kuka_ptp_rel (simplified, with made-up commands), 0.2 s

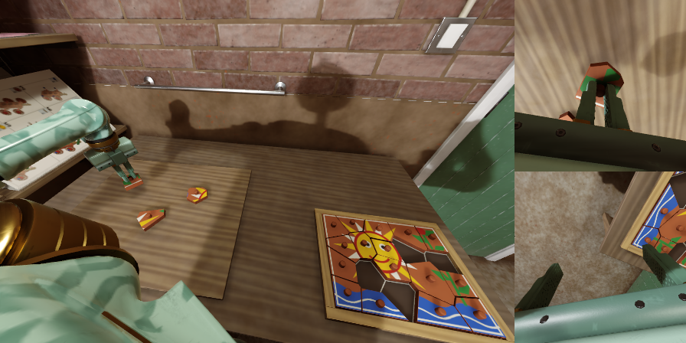R joints 100 78 -71 122 -129 132 -158, 402 -364 1000, 1 1 -100, 42 91 1, 110. L joints 120 118 -103 99 121 -115 -69, 249 646 888, 1 0 -100, 100 2 1, 12. Torso joints 244. Base. Head 37 42. Camera 174 51 1285, 59 45 -67, 60 -80 0

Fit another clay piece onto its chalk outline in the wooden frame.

R: PTP_REL {A1 -0.07, A2 -0.05, A3 -0.03, A4 -0.04, A5 -0.01, A6 -0.07, A7 0.04}
L: PTP_REL {A1 -2.82, A2 -1.63, A3 0.19, A4 7.96, A5 0.25, A6 2.24, A7 10.45}
L: GRIP(0.3)
